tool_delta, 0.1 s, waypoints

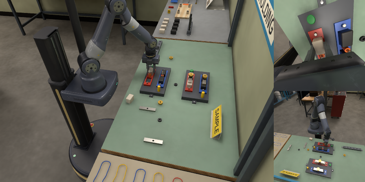R 45 913 1202, 0 100 0, 96 0 -27, 31. Base. Camera 1816, -4 67 74, 100 6 0

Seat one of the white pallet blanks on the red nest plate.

R500500508500500501490 B499499500
